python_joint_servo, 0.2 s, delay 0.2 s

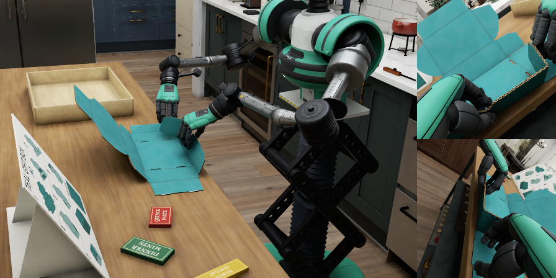R joints 23 51 -24 103 89 -65 -53, 451 -185 886, 5 16 -99, 30 94 17, 30, tips 15 24 125, 21 69 126, 4 69 125, -12 70 122, -27 72 109. L joints 59 40 -82 120 15 -67 79, 449 0 889, 14 -19 -97, -97 18 -18, 0, tips 16 -40 124, 23 -53 126, 5 -52 125, -12 -50 121, -27 -50 109. Torso joints 293. Base. Camera 930 1478 1552, -32 -87 -39, -94 34 2
right.servo_j([0.397, 0.889, -0.427, 1.801, 1.561, -1.142, -0.920])
right.gripper.move(0.030)
right.move_thumb(0.015, 0.024, 0.125)
right.move_index(0.021, 0.069, 0.126)
right.move_middle(0.004, 0.069, 0.125)
right.move_ring(-0.012, 0.070, 0.122)
right.move_little(-0.027, 0.072, 0.109)
left.servo_j([1.021, 0.692, -1.437, 2.087, 0.265, -1.161, 1.387])
left.gripper.move(0.000)
left.move_thumb(0.016, -0.040, 0.124)
left.move_index(0.023, -0.053, 0.126)
left.move_middle(0.005, -0.052, 0.125)
left.move_ring(-0.012, -0.050, 0.121)
left.move_little(-0.027, -0.050, 0.109)
torso.move(0.293)
base.move(0.000, 0.000, 0.000)

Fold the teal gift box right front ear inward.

right.servo_j([0.545, 0.760, -0.524, 1.742, 1.455, -1.170, -0.823])
right.move_thumb(0.015, 0.024, 0.124)
right.move_middle(0.004, 0.070, 0.125)
left.servo_j([1.018, 0.688, -1.441, 2.078, 0.267, -1.157, 1.387])
left.move_thumb(0.020, -0.073, 0.106)
left.move_index(0.019, -0.034, 0.116)
left.move_middle(0.004, -0.044, 0.121)
left.move_ring(-0.012, -0.046, 0.119)
